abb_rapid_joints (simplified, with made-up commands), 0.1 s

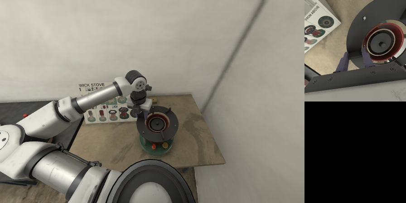R joints -75 97 77 133 75 94 140, 577 42 222, 0 -2 -100, -33 -94 2, 38. Torso joints 672. Base. Camera 251 -3 666, 70 -3 -71, -4 -100 0
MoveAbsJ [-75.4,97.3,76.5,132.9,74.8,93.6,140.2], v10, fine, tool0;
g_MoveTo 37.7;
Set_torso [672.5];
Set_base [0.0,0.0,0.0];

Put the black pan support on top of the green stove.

MoveAbsJ [-75.5,97.3,76.5,133.0,74.8,93.6,140.2], v10, fine, tool0;
g_MoveTo 51.7;
Set_base [-0.1,0.1,0.0];
